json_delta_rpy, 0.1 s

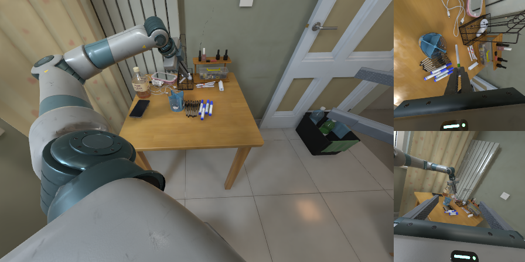R 539 -13 390, 7 100 -7, 95 -4 30, 128. L 589 568 219, 58 10 -81, 70 45 56, 9. Camera 112 55 570, 48 45 -75, 68 -74 0

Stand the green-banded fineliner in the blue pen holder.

{"left": {"position": {"x": -7.3, "y": 7.9, "z": 4.4}, "rotation": {"roll": -3.4, "pitch": -0.5, "yaw": 2.4}, "grip": 0.00}}
